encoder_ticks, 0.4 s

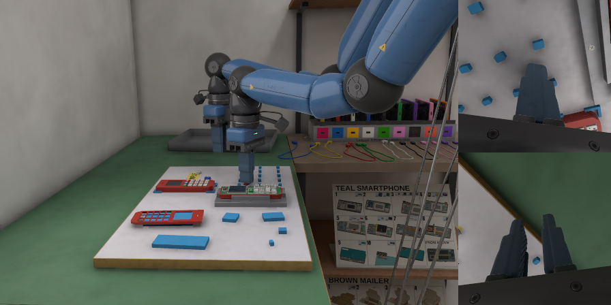R joints 15 19 86 0 -105 -166, 535 -334 67, 0 0 -100, -48 -88 0, 20. L joints -44 26 70 0 -96 16, 451 -138 37, 0 0 -100, 47 88 0, 0. Torso joints 731. Base. Camera 385 833 322, 11 -97 -22, -99 -10 -3
2214,2266,3024,2049,854,159,20,1552,2344,2841,2049,960,2226,0,731,0,0,2048

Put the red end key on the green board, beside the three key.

2214,2266,3023,2049,854,158,20,1544,2345,2834,2048,966,2234,0,731,0,0,2048
